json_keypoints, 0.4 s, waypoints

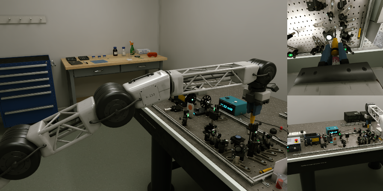R 1000 756 209, 4 3 -100, 74 -67 1, 20. Camera 844 -253 618, -32 88 -35, 94 35 0
{"arm": {"points": [995.5, 752.2, 329.1, 985.4, 769.6, 209.1, 1015.2, 742.7, 209.4]}}

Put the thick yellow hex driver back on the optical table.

{"arm": {"points": [935.8, 722.5, 382.8, 945.0, 753.9, 265.8, 976.3, 733.1, 268.8]}}
